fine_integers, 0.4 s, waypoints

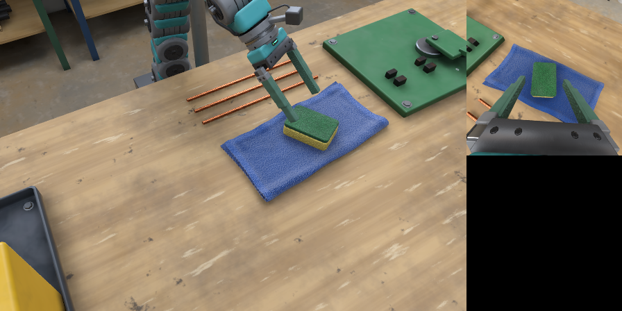R 596 86 985, 59 31 -75, 47 -88 0, 80. Camera 1016 -288 1514, -55 29 -78, 48 88 -2
59574,8595,98512,-27012,-6686,-10307,8000

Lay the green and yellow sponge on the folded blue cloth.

56551,6833,103112,-26420,-6518,-11336,8000
